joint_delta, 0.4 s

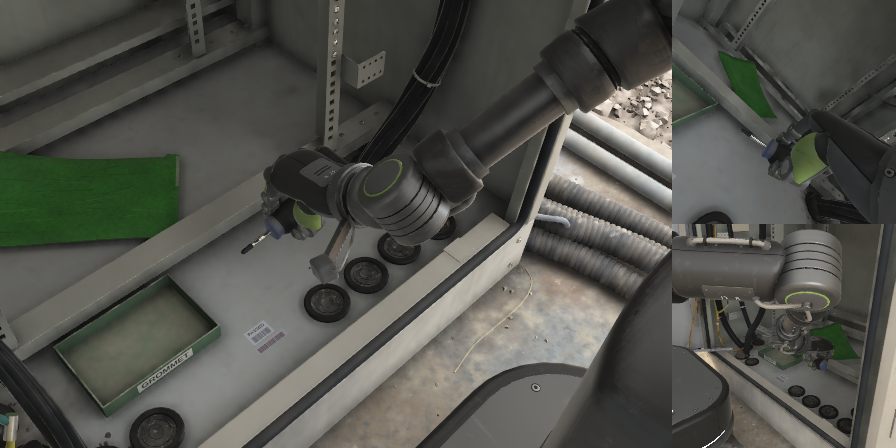R joints 97 53 44 113 3 52 -67, 524 -135 186, 31 -3 -95, 95 -1 31, 27, tips 15 24 113, 26 66 113, 6 70 114, -12 48 55, -26 45 51. Torso joints 152. Camera 88 234 807, 46 -48 -74, -69 -72 4

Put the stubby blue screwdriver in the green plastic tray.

R446328564442538563518485t505523493i499491498m500494498r500499500l500501500
